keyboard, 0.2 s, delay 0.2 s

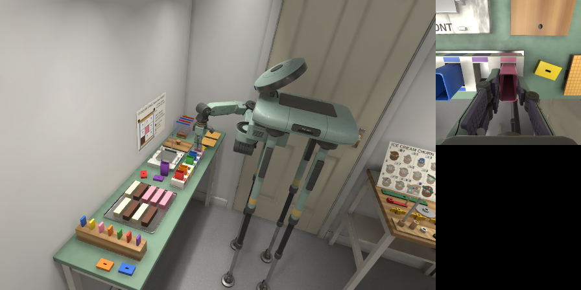R 2 858 1345, -1 100 1, 27 0 96, 25. Base. Camera 947, 8 53 85, 99 -14 0

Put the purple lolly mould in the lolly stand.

> z13
